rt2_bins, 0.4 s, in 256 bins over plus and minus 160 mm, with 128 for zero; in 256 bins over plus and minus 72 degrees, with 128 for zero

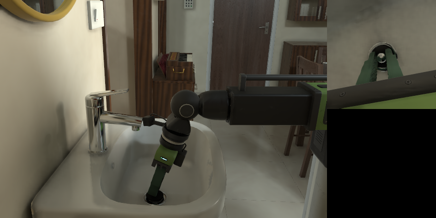R 90 -755 863, -5 -30 -95, -98 18 0, 19. Camera 802 -677 1340, -94 -7 -33, -8 100 0

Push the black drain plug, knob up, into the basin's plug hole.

0 128 128 124 128 128 128 255
